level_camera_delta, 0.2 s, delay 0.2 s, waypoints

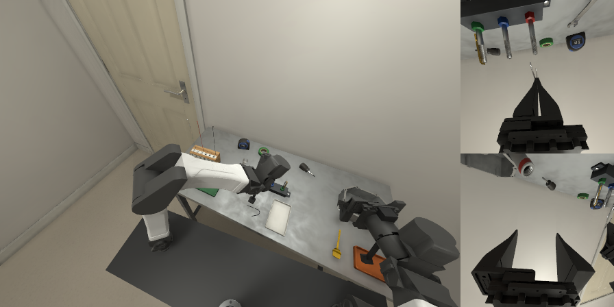R 410 501 203, 16 29 94, -99 8 14, 75. L 156 547 382, 36 43 83, -90 -6 42, 1. Camera 703, 0 76 65, 100 0 0

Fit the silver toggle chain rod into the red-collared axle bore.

L500504502502495490499
